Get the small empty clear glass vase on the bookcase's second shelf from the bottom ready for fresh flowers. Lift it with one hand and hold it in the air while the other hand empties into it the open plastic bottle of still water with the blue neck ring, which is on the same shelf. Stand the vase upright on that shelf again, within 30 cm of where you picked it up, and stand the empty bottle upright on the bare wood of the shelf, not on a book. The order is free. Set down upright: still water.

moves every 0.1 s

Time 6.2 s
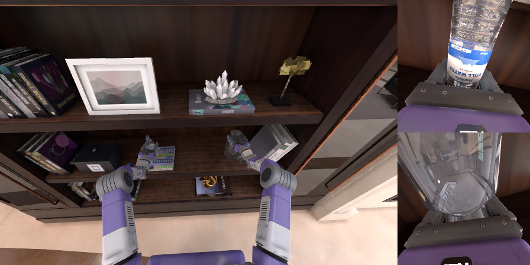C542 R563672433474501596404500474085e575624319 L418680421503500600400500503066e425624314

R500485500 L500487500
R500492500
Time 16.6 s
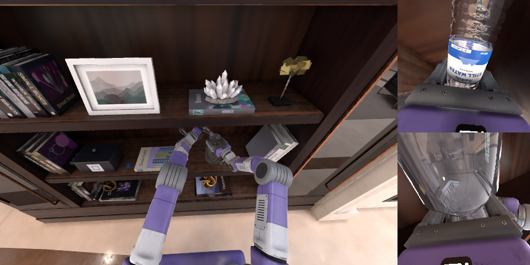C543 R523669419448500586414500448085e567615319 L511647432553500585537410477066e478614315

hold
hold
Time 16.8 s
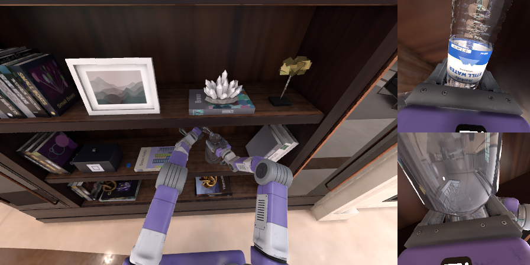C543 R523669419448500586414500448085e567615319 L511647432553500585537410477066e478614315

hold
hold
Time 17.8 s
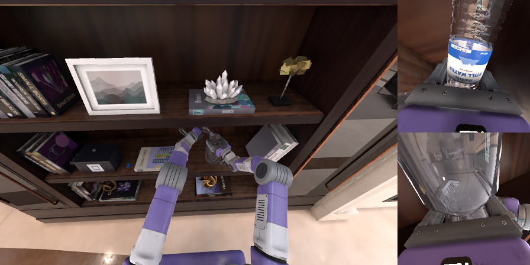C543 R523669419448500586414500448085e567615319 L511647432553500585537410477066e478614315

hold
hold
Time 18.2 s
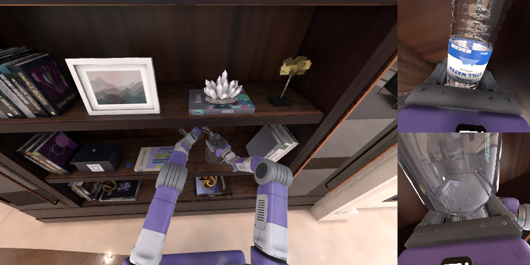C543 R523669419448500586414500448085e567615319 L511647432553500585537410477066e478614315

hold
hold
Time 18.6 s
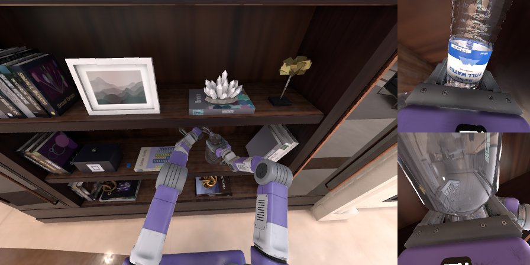C543 R523669419448500586414500448085e567615319 L511647432553500585537410477066e478614315

hold
L498501500498500496500
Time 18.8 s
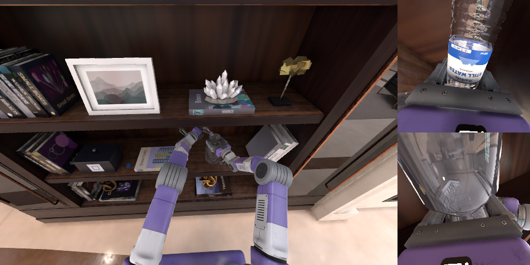C543 R523669419448500586414500448085e567615319 L511647433553500585536410477066e478614315

L497503501495500492500
L495505502493500488500
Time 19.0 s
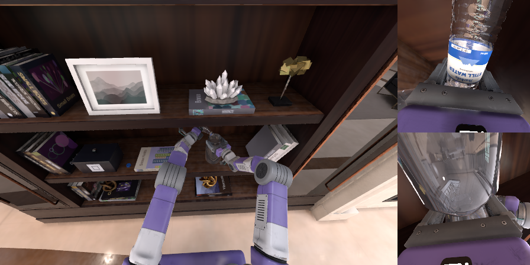C543 R523669419448500586414500448085e567615319 L510648433553500585532407480066e477615315

L495506502491500487500
L494506502490500485500
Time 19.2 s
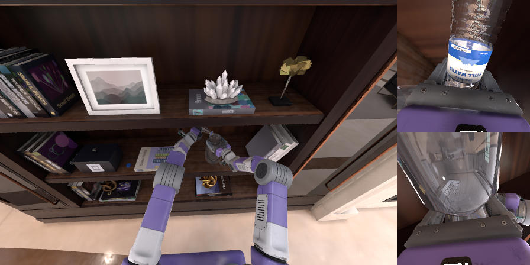C543 R523669419448500586414500448085e567615319 L509650434553500585520403488066e475616316

L494506503490500484500
L494507503490500484500
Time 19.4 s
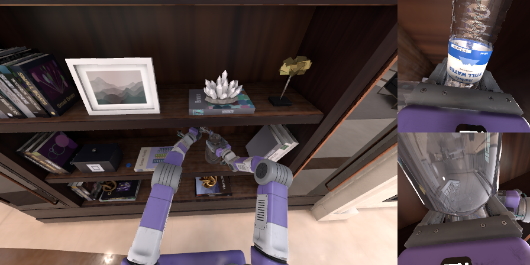C543 R523669419448500586414500448085e567615319 L508650434553500585510401493066e473617317

L494508503490500484500
L494507503490500483500
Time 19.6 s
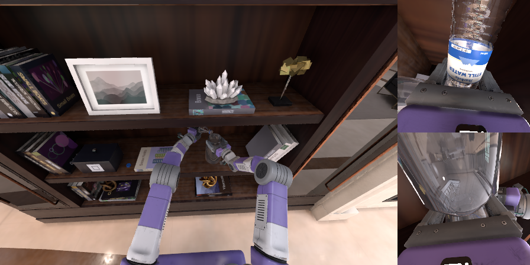C543 R523669419448500586414500448085e567615319 L506653435553500585495400503066e471619318

L493508502489500483500
L493508502489500484500
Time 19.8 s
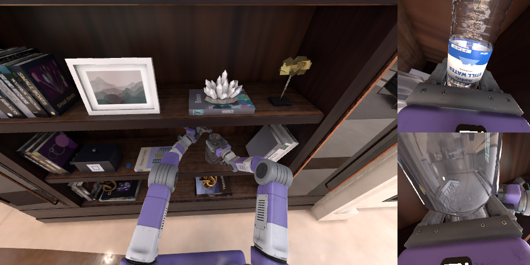C543 R523669419448500586414500448085e567615319 L505655436553500585483402511066e469620319

L493508501490500484500
R500498499501500500500 L492509499490498484500
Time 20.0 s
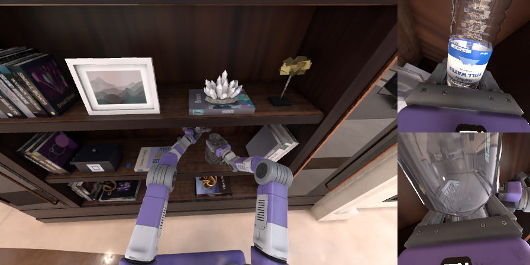C543 R523669419448500586414500448085e567615319 L503657436553500585471406518066e467622320

L491510496490497483500
L489509494490497483500
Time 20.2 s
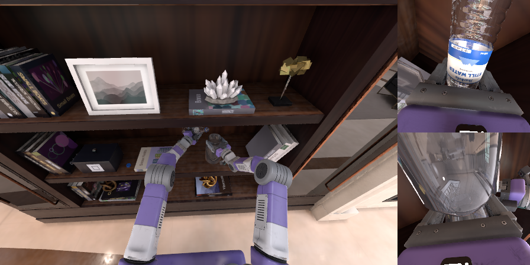C543 R523669419448500586414500448085e567615319 L501659435550500586459412524066e465622320

L488510492491496484500
L487511491491495484500
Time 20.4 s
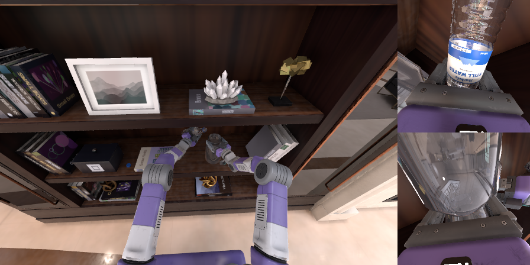C543 R523669419448500586414500448085e567615319 L498661434547500588448420528066e464621319

L487512489491495484500
L486512488492495483500
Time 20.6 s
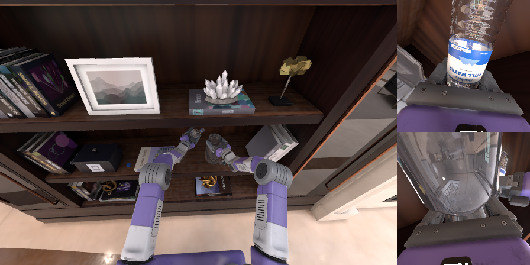C543 R523669419448500586414500448085e567615319 L496664431544500590437429531066e462619319

L486512487492494483500
L486513487492493483500
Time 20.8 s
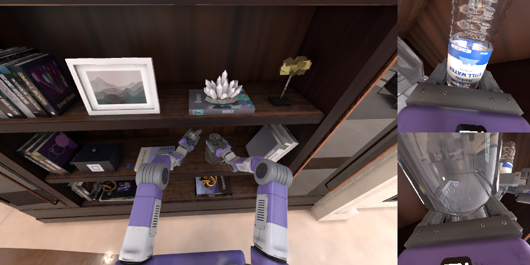C543 R523669419448500586414500448085e567615319 L493667429540500592427439532066e460618319

L486513486493493483500
L485514486494494483500
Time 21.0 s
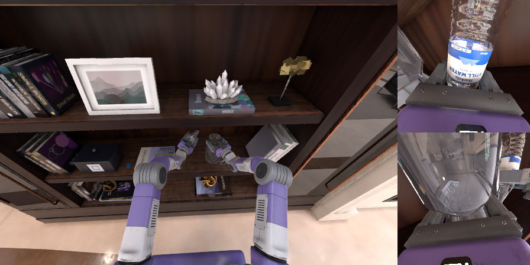C543 R523669419448499586414500448085e567615319 L489670426535500594418451530066e458617319

R500499499 L485516486494494483500
R499500500 L486517487494494483500
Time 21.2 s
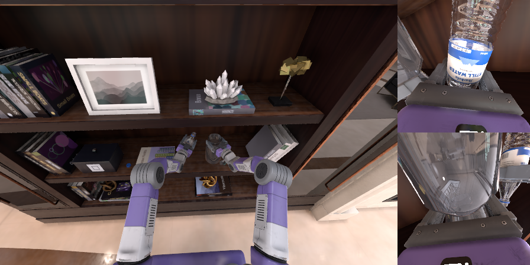C543 R523669419448499586414500448085e567615319 L487672424532500595413460529066e455617319

R500501500 L486518487495494483500
R500502499 L487521487495494483500
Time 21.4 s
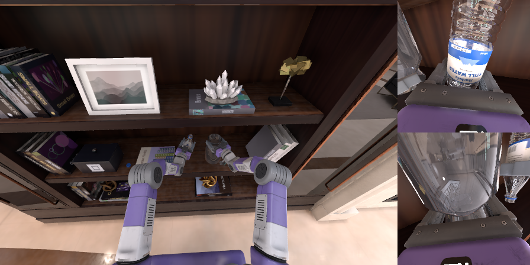C543 R523670419448499586414500448085e567616319 L484676421528500596408473526066e453618319

R500504499 L487524487495494483500
R500509499 L489529489496495485500
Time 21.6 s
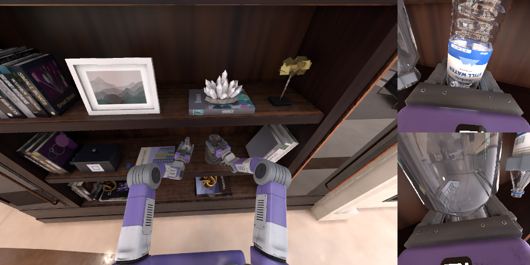C543 R523671419448499586414500448085e567617320 L481681418523500597404486523066e451621320

R500514500 L491532491498496487500
R500517499 L493531494499498492500
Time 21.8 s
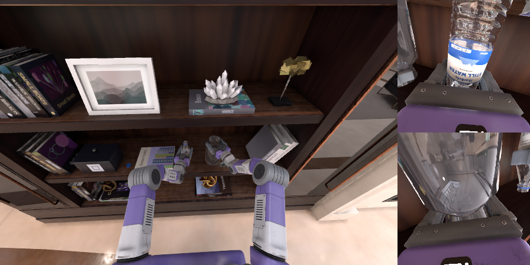C543 R523676419448499586414501448085e567619321 L479690416520500598402497520066e450626321

R500516499 L496526496499499496500
R500511499 L499519498499499498500
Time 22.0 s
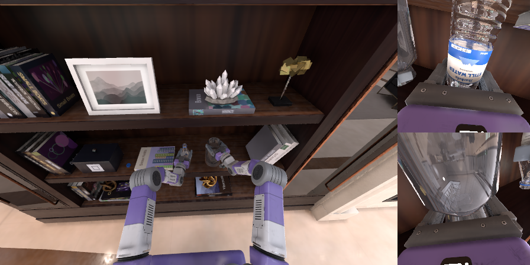C543 R523679419448499586414500448085e567622322 L478695415519500598402500519066e449631321

R500508499 L500513499
L500506499
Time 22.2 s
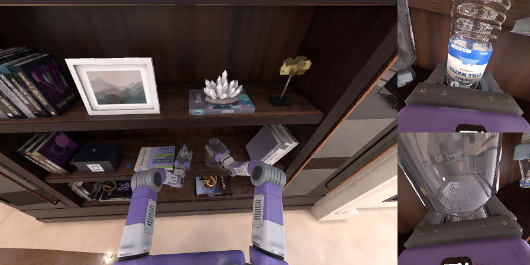C543 R523681419448499586414500448085e567624322 L478697416518500598402500518066e449634322

R500500499
hold
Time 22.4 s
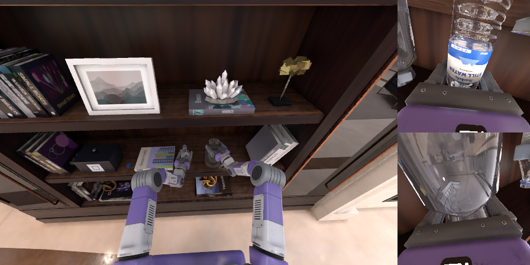C542 R523681419448499586414500448085e567624322 L478697416518500598402500518066e449634322

hold
hold
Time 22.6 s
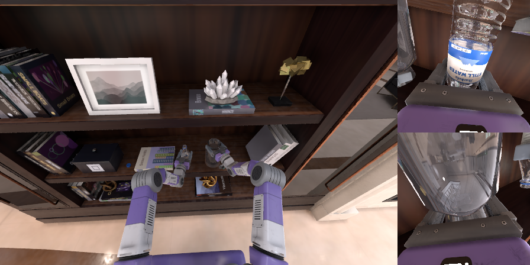C542 R523681419448499586414500448085e567624322 L478697416518500598402500518066e449634322

hold
hold
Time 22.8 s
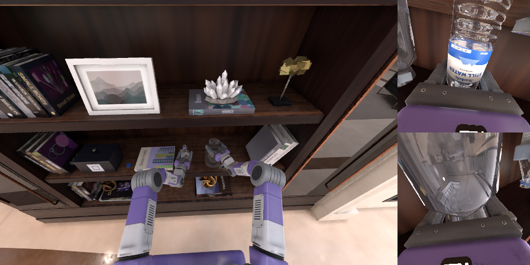C542 R523681419448499586414500448085e567624322 L478697416518500598402500518066e449634322

hold
hold
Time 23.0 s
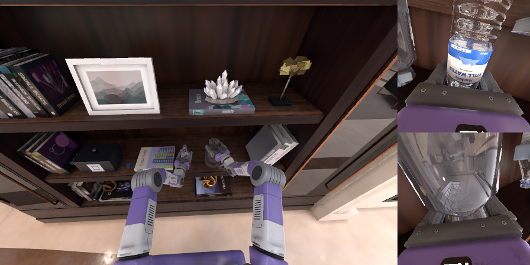C542 R523681419448499586414500448085e567624322 L478697416518500598402500518066e449634322

R500500500500500500510 L499501499500500500528
R500499500 L499500499
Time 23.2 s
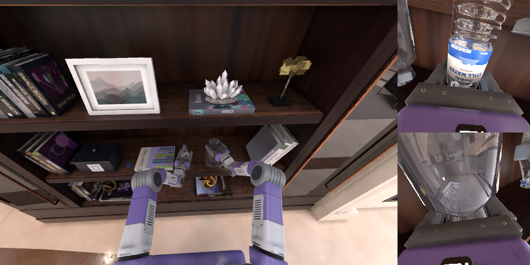C542 R523681420448499586414500448085e567624322 L478697416518499598402501518066e449634322

hold
hold
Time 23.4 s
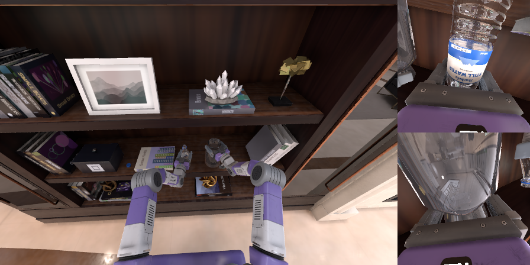C542 R523680420448499586414500448094e567624322 L478697416518500598402500518066e449634322

R500501499
R501501499 L500500499
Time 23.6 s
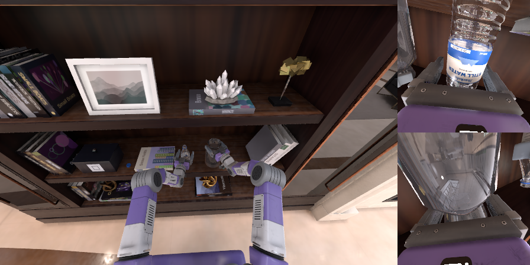C542 R523680419448499586414500448094e567624322 L478697416518500598402500518091e449634322

R505501493 L499499493
R509500485 L497499484
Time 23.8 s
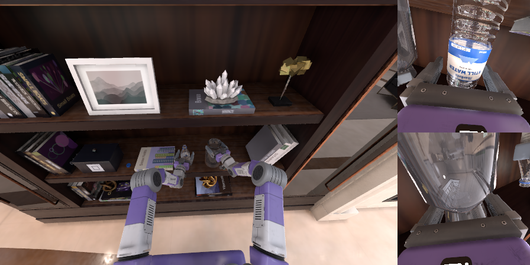C542 R524681417448499586414501448094e567623322 L478697413518500598402500518094e449633322

R515500474499500500500 L495500471
R520500466e513481489 L493499461
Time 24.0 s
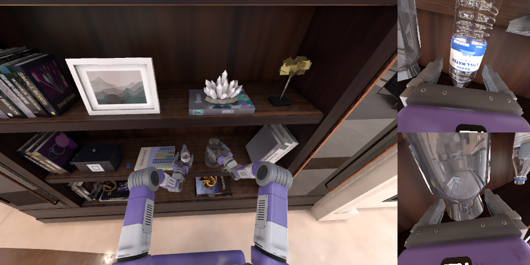C542 R528681411449500586414500449094e570620320 L477697406518500598402500518094e448631322

R524500461e516481487 L491499456e492485496
R523499460 L491499455
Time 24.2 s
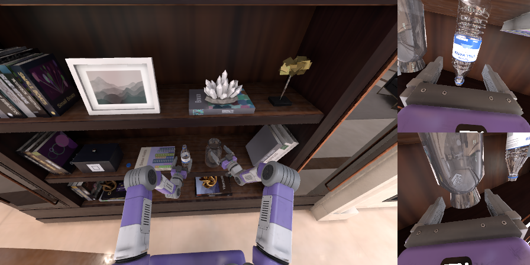C542 R533680403449500586414500449094e573616318 L475697397518500598402500518094e446628321

R520500466 L493500461
R515500474 L494500470500500500500
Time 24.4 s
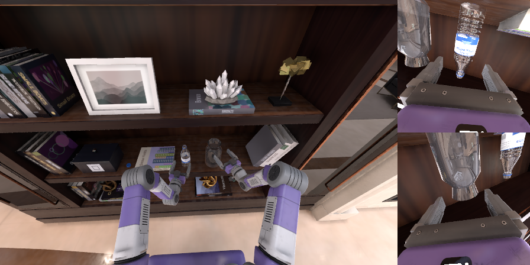C542 R537680396449500586414500449094e577613315 L473697389518500598402500518094e444626320

R508500486 L496500484
R503500495
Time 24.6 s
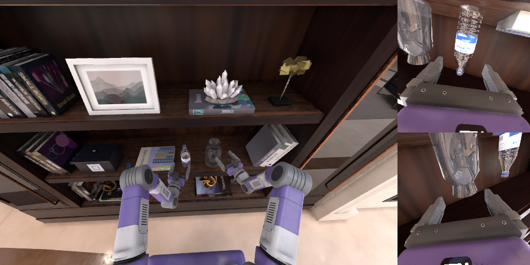C542 R538680394448500586414500448094e579612314 L473697386519500598402500519094e443625320

hold
hold
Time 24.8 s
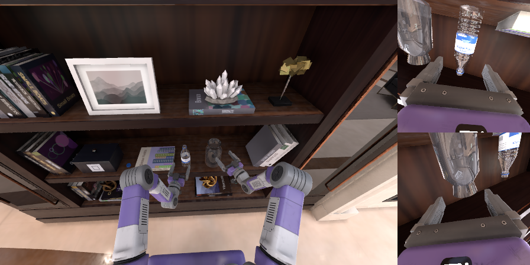C542 R539680394448500586414500448094e579612313 L473697386519500598402500519094e443625320

hold
hold
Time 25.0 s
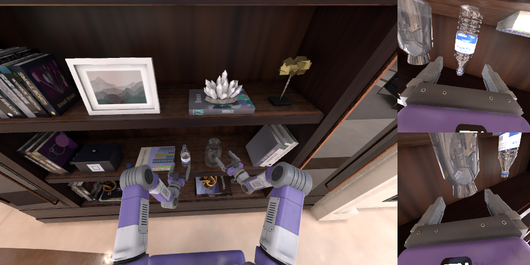C542 R539680394448500586414500448094e579612314 L473697386519500598402500519094e443625320

hold
R500501501
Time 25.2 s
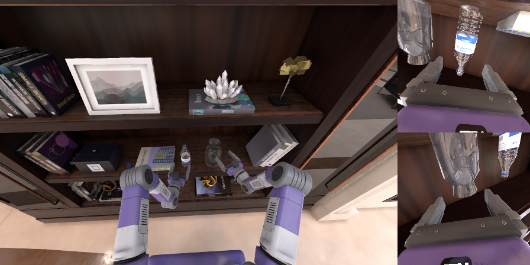C542 R539680394448500586414500448094e579612313 L473697386519500598402500519094e443625320

hold
hold
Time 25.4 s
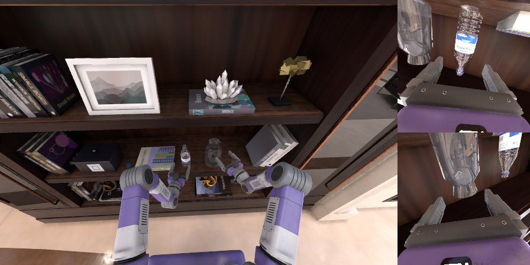C542 R539681394448500586414500448094e579613314 L473697386519500598402500519094e443625320

hold
hold
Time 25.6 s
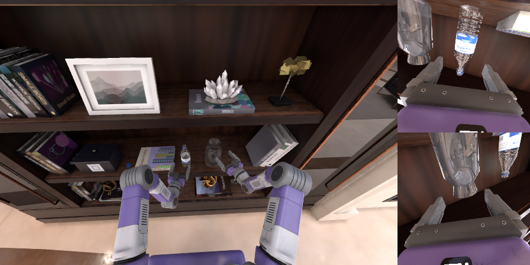C542 R539681394448500586414500448094e579613314 L473697386519500598402500519094e443625320

hold
hold
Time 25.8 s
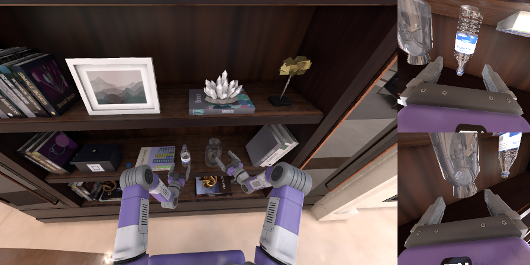C542 R539681394448500586414500448094e579613314 L473697386519500598402500519094e443625320

hold
hold
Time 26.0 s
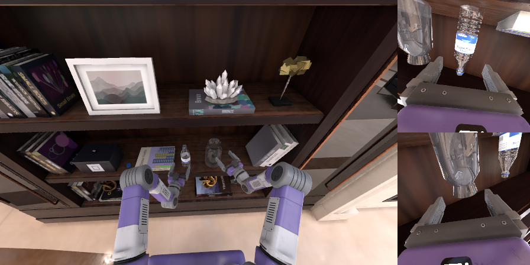C542 R539681394448500586414500448094e579613314 L473697386519500598402500519094e443625320

hold
hold
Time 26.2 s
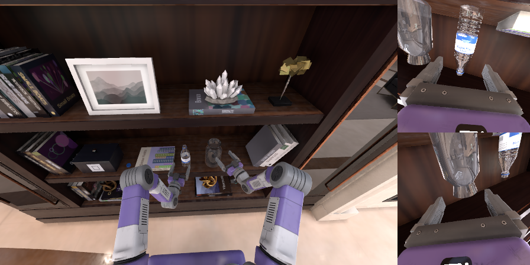C542 R539681394448500586414500448094e579613314 L473697386519500598402500519094e443625320

hold
hold
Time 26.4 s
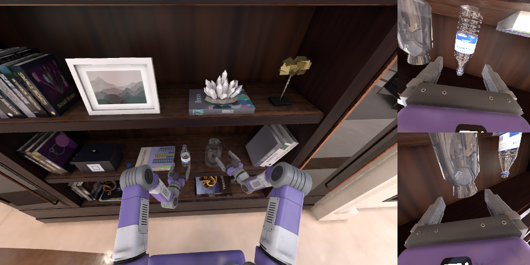C542 R539681394448500586414500448094e579613314 L473697386519500598402500519094e443625320

hold
hold
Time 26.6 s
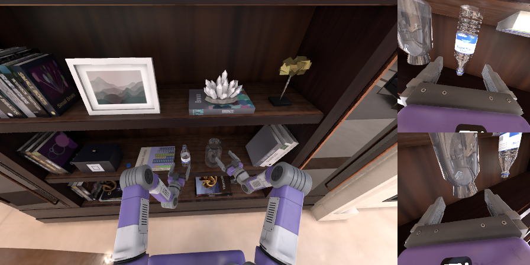C542 R539681394448500586414500448094e579613314 L473697386519500598402500519094e443625320

done
